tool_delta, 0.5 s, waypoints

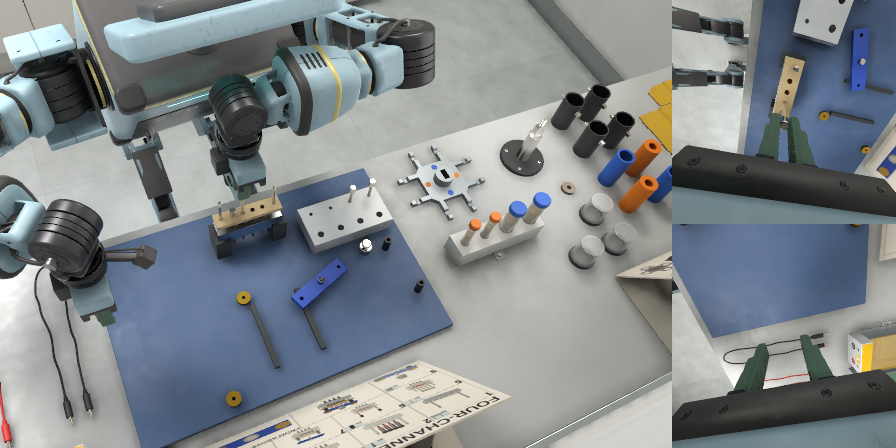R -261 885 378, 0 100 0, 42 0 -91, 42. L -68 873 602, 0 100 0, 42 0 -91, 12. Base. Camera 1066, 10 85 52, 99 -11 0

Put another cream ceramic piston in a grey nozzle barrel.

R500500500500501500500 L500500507500500501497 B501501500
